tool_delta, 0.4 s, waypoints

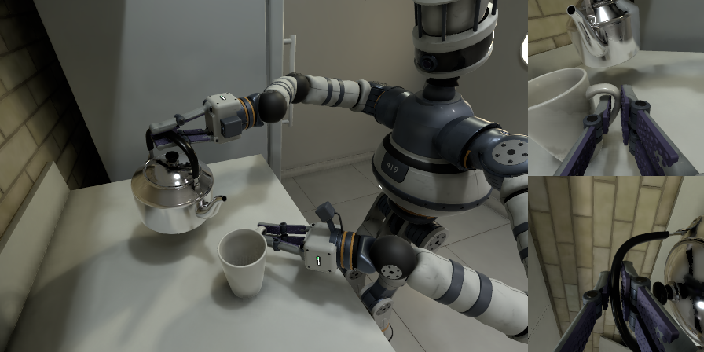R -185 207 434, -85 0 -53, -5 99 9, 12. L -7 406 373, -90 20 39, 42 19 89, 11. Camera 483, -1 57 82, 100 2 0

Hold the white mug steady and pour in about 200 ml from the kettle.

R466492494503515488488 L500500500500500499497
